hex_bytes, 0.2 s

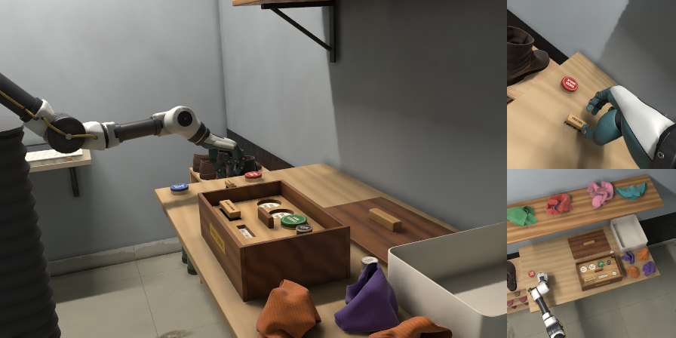R -97 412 1442, 16 99 5, 93 -17 33, 29, tips 15 25 124, 24 69 125, 6 69 126, -10 41 66, -22 39 60. Base. Camera 476, -2 27 96, 100 6 0

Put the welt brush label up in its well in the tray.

7FD7F187C800800800B1B800800800800800800800800800800800800800800800800800800
